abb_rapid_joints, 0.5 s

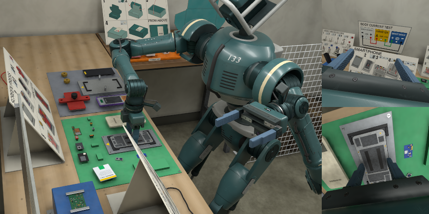R joints 76 32 -88 106 -103 89 -93, 416 -97 27, 0 -1 -100, 23 97 -1, 59. L joints 6 50 37 140 -129 70 13, 432 383 356, 99 -3 -11, -4 -99 -13, 110. Torso joints 340. Base. Camera 1058 868 862, -53 -67 -51, -82 57 10
T_ROB_R: MoveAbsJ [76.0,32.5,-87.5,106.5,-102.7,88.9,-92.9], vmax, fine, tool0;
T_ROB_R: g_MoveTo 59.5;
T_ROB_L: MoveAbsJ [5.9,50.4,37.4,140.0,-128.5,69.8,12.9], vmax, fine, tool0;
T_ROB_L: g_MoveTo 110.0;
Set_torso [339.9];
Set_base [0.0,0.0,0.0];

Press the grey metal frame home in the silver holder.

T_ROB_R: MoveAbsJ [75.0,32.5,-88.2,106.1,-103.8,87.8,-93.2], vmax, fine, tool0;
T_ROB_R: g_MoveTo 59.0;
T_ROB_L: MoveAbsJ [6.0,50.5,37.1,139.8,-128.7,69.7,13.0], vmax, fine, tool0;
